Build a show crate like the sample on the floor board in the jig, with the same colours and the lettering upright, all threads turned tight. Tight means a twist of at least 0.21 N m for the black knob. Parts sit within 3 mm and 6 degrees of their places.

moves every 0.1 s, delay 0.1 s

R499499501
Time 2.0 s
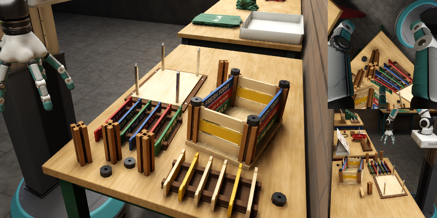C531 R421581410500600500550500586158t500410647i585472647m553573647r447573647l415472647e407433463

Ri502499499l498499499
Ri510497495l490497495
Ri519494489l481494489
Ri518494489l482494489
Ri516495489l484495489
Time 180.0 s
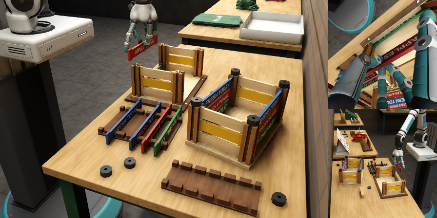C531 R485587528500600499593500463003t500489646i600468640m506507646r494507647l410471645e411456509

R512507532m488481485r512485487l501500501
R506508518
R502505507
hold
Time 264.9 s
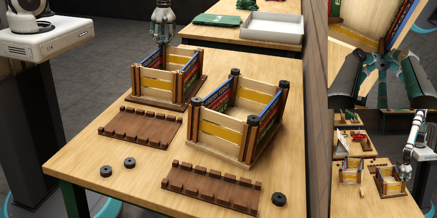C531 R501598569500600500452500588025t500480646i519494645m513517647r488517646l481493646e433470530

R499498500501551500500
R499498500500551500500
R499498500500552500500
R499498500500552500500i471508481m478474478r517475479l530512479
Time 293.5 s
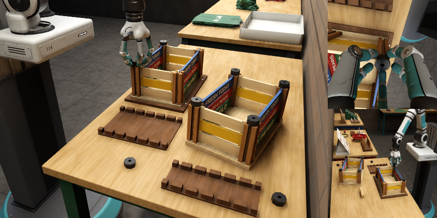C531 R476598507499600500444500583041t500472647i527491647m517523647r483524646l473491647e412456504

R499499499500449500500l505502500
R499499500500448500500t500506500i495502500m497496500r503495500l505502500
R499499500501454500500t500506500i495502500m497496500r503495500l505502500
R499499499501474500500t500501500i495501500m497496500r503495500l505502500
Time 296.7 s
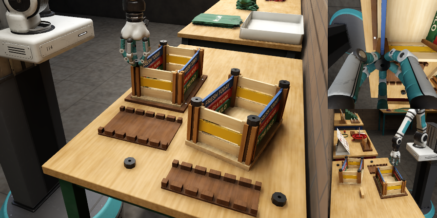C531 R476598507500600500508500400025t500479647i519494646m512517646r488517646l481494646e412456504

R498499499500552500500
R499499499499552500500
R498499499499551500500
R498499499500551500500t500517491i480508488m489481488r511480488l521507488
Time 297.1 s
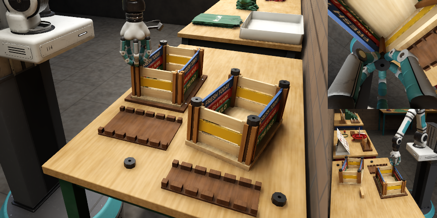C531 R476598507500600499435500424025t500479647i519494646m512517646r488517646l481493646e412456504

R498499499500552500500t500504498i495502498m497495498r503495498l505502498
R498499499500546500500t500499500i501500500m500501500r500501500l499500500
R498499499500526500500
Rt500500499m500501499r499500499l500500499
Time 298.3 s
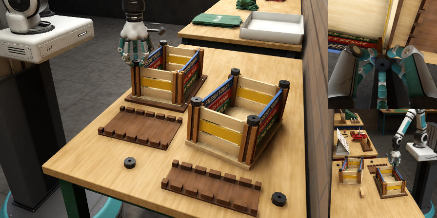C531 R476598507500600500425499434043t500470647i528491647m517524647r483524647l472491647e412456504

R499499499500449500500t500501500
R499500500500449500500
R499500500500448500500
R499499499501448500500
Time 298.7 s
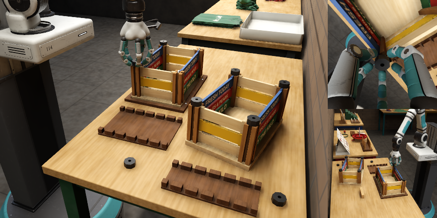C531 R476598507500600499484499401042t500471647i528491647m517524647r483524647l472491647e412456504

R499499499501448500500
R499499499500448500500
R499499500500448500500
R499499500500449501500
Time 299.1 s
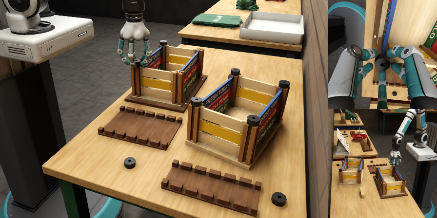C531 R476598507500600500559500419042t500471647i528491647m517524647r483524647l472491647e412456504

R499499499500449501500
R499500499500448500500
R499499499500448500500
R499499499500448500500
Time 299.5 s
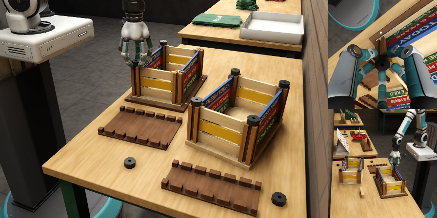C531 R476598507500600499600500494042t500471647i528491647m517524647r483524647l472491647e412456504

R499499500501448500500
R498500500501449500500
R499499499500449500500
R499499499500448500500
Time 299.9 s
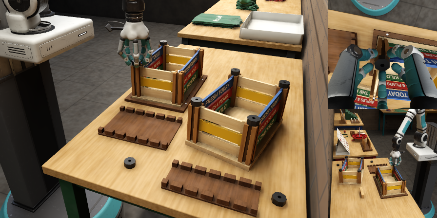C531 R476598507500600500582500558042t500471647i528491647m517524647r483524647l472491647e412456504

R499499499500448500500
R499499499500448500500
R499499500500448500500
R499499500500449500500
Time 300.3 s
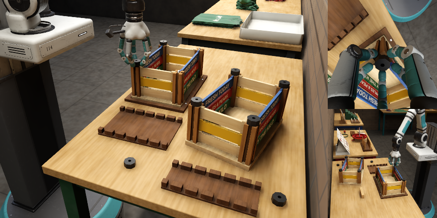C531 R476598507500600500516500599042t500471647i528491647m517524647r483524647l472491647e412456504

R499500499500449500500
R499500499500448500500
R499499499500448500500t500503500i497501500m499498500r502497500l504501500
R499499500500448500500t500505500i495502500m497496500r504495500l506502500
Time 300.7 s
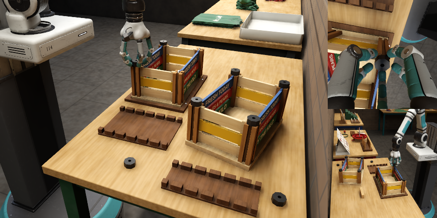C531 R476598507500600500442500581042t500471647i527491647m517524647r483523647l472491647e412456504

R499499500500448500500t500505500
R499499499500449500500t500505500i495502500m497496500r504495499l506502499
R499499499500457500500t500505500i495502500m497496500r504495499l506502499
R498499499500476500500t500505500i495502500m497496500r503495500l506502500
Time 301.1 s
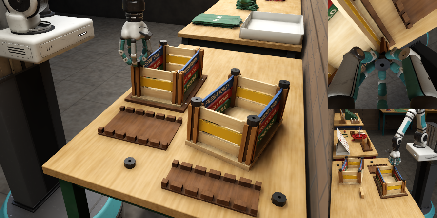C531 R476598507500600499402500522030t500477647i522493647m514519647r487518647l478492647e412456504

Rt500505500i497501500m499497500r501500500l501501500
R498500499t500507497i490503495m494491495r507492495l510504495
Rt500515491i478507486m487482487r514482486l522509485
R498500499500508500500t500522485i469510477m481474478r520474477l532512476
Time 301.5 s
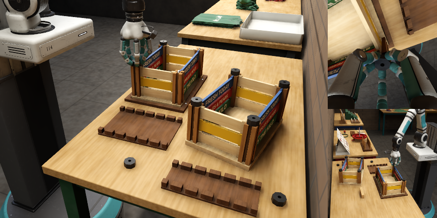C531 R476598507500600499401500515026t500480647i520494647m513518647r487517647l480492647e412456504

R498499499500528500500
R498499499500545500500i470509479l530512478
R498498499500552500500
R498498499500553500500
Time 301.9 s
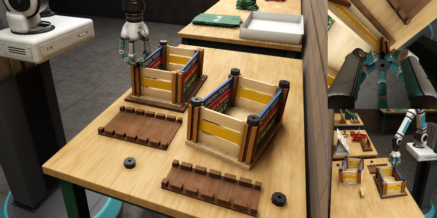C531 R476598507500600499425500566025t500480646i519494646m513517646r488516646l481492646e412456504

R498498500500553500500
R498498500500553500500
R498498500500553499500
R499498499499552499500
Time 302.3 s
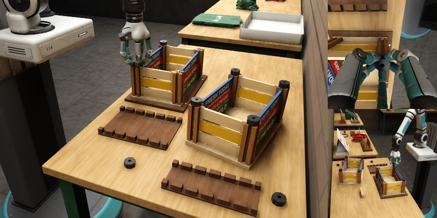C531 R476598507500600500494500600025t500480646i519494646m513517646r488517646l481492646e412456504

R499498499500552500500
R499498499500552500500i470508479m480476479l529513478
R499498499500552500500
R499498500500551500500
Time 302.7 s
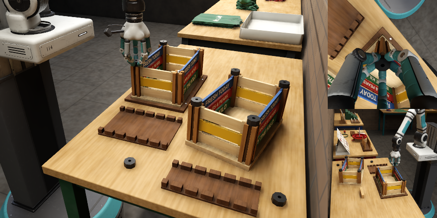C531 R476598507499600500566501575025t500481646i519494646m513517646r488517646l481493646e412456504

R499498500500551500500
R499498499499552500500
R499498499499552500500
R499498499500552499500
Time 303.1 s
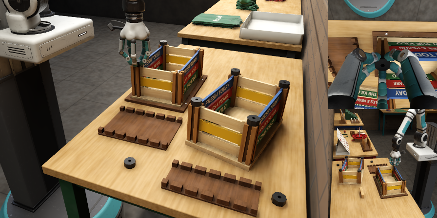C531 R476598507499600500600501507025t500480646i519494646m513517646r488517646l481493646e412456504

R499498499500552499500m479477479r518474478
R499498499500552500500
R499498499500551500500
R499498499500551500500
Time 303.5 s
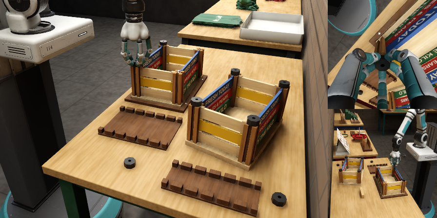C531 R476598507500600500569500427025t500480646i519494646m513517646r488517646l481493646e412456504

R499498499500552500500
R499498499499552500500
R499498499499552500500
R499498499500552500500
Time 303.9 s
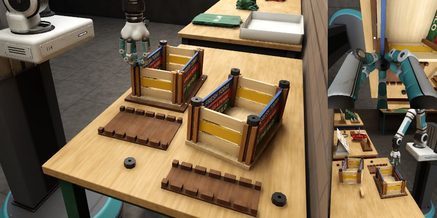C531 R476599507500600499507499400025t500480646i519494646m513517646r488517646l481493646e412456504

R499498499500552500500
R498498499500551500500i470507479m478478479
R498498499500551499500
R498498499500552499500t500513493i481505489m486486489r512483489l519509489
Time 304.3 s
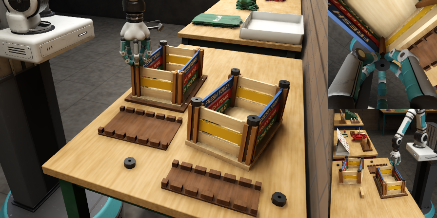C531 R476599507500600500428500431025t500480646i519494646m512517646r488516646l481493646e412456504

R498498499500552500500t500502499i496501499m498497499r502497499l504502499
R498498499500544500500t500499500i501500500m501500500r500501500l499500500
R498498499500524500500
Rt500500499i500500499m500501499r500500499l500500499
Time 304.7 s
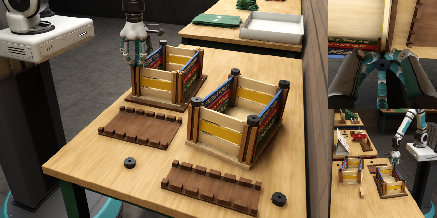C531 R476598507500600500403500474029t500478647i521493647m514518647r487518647l478492647e412456504

Rt500500499i500500499r499500499l500500499
Rt500497499i503499499m501504499r498503499l497499499
R499499500t500494500i507498500m503506500r496506500l494499499
Rt500493500r497505500l493499499
